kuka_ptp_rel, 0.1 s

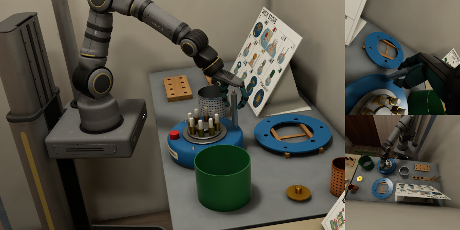R joints -51 15 -66 114 29 26 -20, 505 -73 143, -2 0 -100, 97 -23 -2, 23, tips 13 21 104, 20 57 106, 5 57 105. Torso joints 487. Base. Camera 541 -1245 734, -17 87 -46, 99 13 -10

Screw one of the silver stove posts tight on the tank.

PTP_REL {A1 7.51, A2 1.75, A3 4.71, A4 -2.50, A5 6.85, A6 7.15, A7 -15.37}
